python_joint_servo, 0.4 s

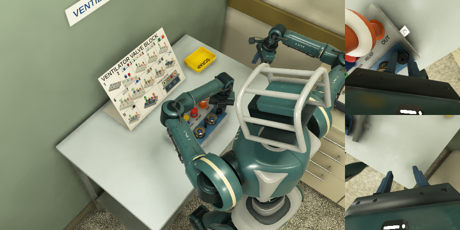R joints 101 79 -98 100 -79 81 -40, 439 -399 152, 13 21 -97, 86 -50 0, 53. L joints 88 -9 -99 78 -90 81 -133, 388 -134 60, 0 0 -100, -65 -76 0, 27. Torso joints 406. Base. Camera -213 564 1299, 47 -33 -82, -59 -81 -1
right.servo_j([1.754, 1.387, -1.713, 1.751, -1.377, 1.407, -0.692])
right.gripper.move(0.053)
left.servo_j([1.534, -0.158, -1.736, 1.359, -1.575, 1.406, -2.324])
left.gripper.move(0.027)
torso.move(0.406)
base.move(0.000, 0.000, 0.000)

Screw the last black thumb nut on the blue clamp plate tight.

left.servo_j([1.537, -0.162, -1.735, 1.354, -1.575, 1.408, -2.916])
left.gripper.move(0.042)
